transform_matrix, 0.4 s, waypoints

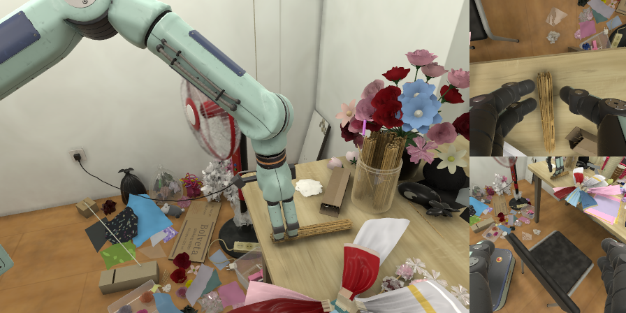R 528 -74 1031, 3 75 -66, 100 2 7, 152, tips 0 -92 177, 15 90 178, -15 90 178. L 549 657 808, 7 7 -100, -68 73 0, 34, tips 0 29 176, 15 -27 178, -15 -28 178. Camera 786 193 1346, -50 66 -56, 83 56 -8
right matrix: -0.068 0.997 0.029 0.528 0.659 0.023 0.752 -0.074 0.749 0.070 -0.658 1.031; gripper: 0.152; thumb: 0.000 -0.092 0.177; index: 0.015 0.090 0.178; middle: -0.015 0.090 0.178
left matrix: -0.731 -0.679 0.073 0.549 -0.676 0.734 0.066 0.657 -0.099 -0.001 -0.995 0.808; gripper: 0.034; thumb: 0.000 0.029 0.176; index: 0.015 -0.027 0.178; middle: -0.015 -0.028 0.178

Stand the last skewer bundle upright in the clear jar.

right matrix: -0.068 0.997 0.028 0.528 0.659 0.023 0.752 -0.074 0.749 0.070 -0.658 1.031
left matrix: -0.732 -0.678 0.073 0.548 -0.674 0.735 0.066 0.657 -0.099 -0.001 -0.995 0.796; gripper: 0.044; thumb: 0.000 0.033 0.176; index: 0.015 -0.032 0.178; middle: -0.015 -0.032 0.178
